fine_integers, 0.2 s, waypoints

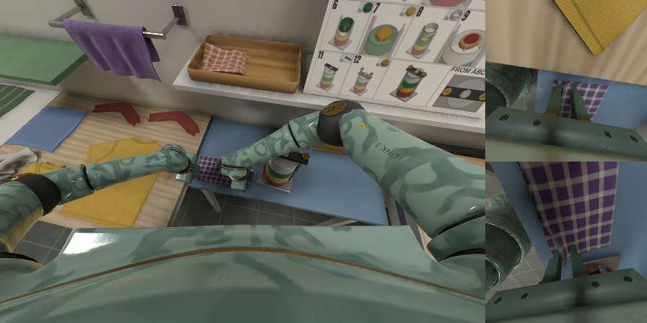R 357 -14 23, 11 -18 -98, 97 -20 15, 18. L 400 198 22, 20 -9 -97, 96 -20 22, 18. Base. Camera 105 0 662, 48 0 -88, -1 -100 0
35678,-1369,2327,22879,18353,-337,1778,39974,19802,2231,22820,18463,1470,1778,0,0,0

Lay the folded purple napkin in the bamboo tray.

35657,-1388,2321,22885,18355,-347,1778,40016,19794,2181,22789,18418,1570,1778,4,16,10
